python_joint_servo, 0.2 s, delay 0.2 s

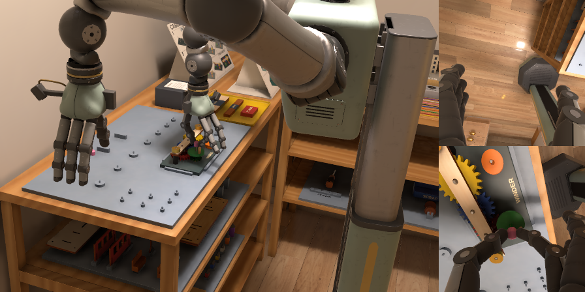R joints 97 51 -117 126 -69 -7 6, 389 -231 91, -3 2 -100, -92 39 4, 10, tips 0 -14 145, 23 78 145, 0 13 147, -23 87 141. L joints 152 58 -143 114 -82 27 -137, 447 392 326, 0 0 -100, 0 -100 0, 126, tips 0 76 145, 23 -74 147, 0 -74 147, -23 -74 147. Torso joints 792. Base. Camera 48 1259 806, 16 -89 -43, -98 -21 6
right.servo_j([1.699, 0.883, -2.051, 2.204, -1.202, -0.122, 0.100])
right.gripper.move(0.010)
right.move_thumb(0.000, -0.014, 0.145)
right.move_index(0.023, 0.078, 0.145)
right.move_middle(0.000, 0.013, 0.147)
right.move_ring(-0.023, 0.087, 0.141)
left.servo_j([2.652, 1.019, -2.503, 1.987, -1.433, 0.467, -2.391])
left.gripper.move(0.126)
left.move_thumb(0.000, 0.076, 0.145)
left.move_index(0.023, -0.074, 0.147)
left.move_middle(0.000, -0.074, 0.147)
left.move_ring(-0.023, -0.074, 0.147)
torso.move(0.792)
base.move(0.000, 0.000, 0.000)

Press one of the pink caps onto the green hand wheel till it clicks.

right.servo_j([1.686, 0.883, -2.055, 2.191, -1.192, -0.132, 0.085])
right.gripper.move(0.000)
right.move_thumb(0.000, -0.008, 0.143)
right.move_middle(0.000, 0.003, 0.143)
right.move_ring(-0.023, 0.089, 0.140)
